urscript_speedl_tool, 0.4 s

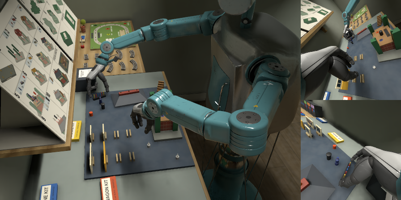R -260 872 1242, 21 91 -35, -86 0 -51, 52, tips 15 1 125, 15 91 126, 6 44 74. L -31 752 848, -4 100 5, 62 6 -78, 25, tips 15 -27 124, 22 -67 125, 5 -67 126. Base. Camera 915, 0 60 80, 100 1 0

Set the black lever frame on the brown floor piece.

speedl(in_tool([-0.013, 0.001, 0.033, 0.00, 0.00, 0.00]), a=5) # right
rq_move(136) # right
set_thumb([0.000, -0.003, -0.001]) # right
set_index([0.000, 0.001, -0.002]) # right
set_middle([0.000, 0.000, 0.004]) # right
speedl(in_tool([0.000, 0.000, 0.000, 0.00, 0.00, 0.00]), a=5) # left
rq_move(188) # left
set_thumb([0.000, 0.000, 0.000]) # left
set_index([0.000, 0.000, 0.000]) # left
set_middle([0.000, 0.000, 0.000]) # left
set_base([0.000, 0.000, 0.000])
